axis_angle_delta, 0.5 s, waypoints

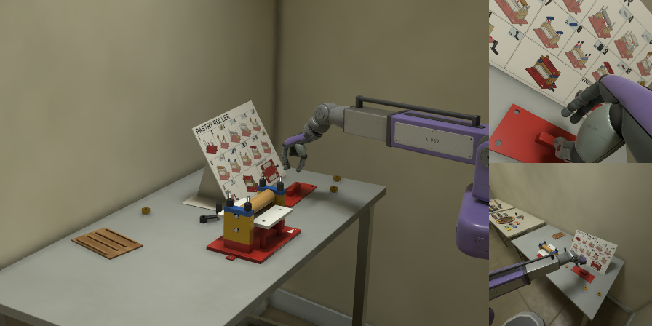R 716 -329 973, 1 -1 -100, 96 -28 1, 28, tips 15 26 122, 24 69 123, 7 69 123, -8 31 79, -18 32 70. Base. Camera 73 1976 1800, 31 -89 -32, -94 -34 1

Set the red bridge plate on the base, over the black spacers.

position: 0.2 -4.9 -3.5; rotation: -0.31 0.17 0.94 8.8; gripper: 2.8; thumb: 0.0 -0.1 0.0; index: 0.0 0.0 0.0; middle: 0.0 0.0 0.0; ring: 0.0 0.0 -0.1; little: 0.0 0.0 0.0
base: 0.0 0.0 0.0
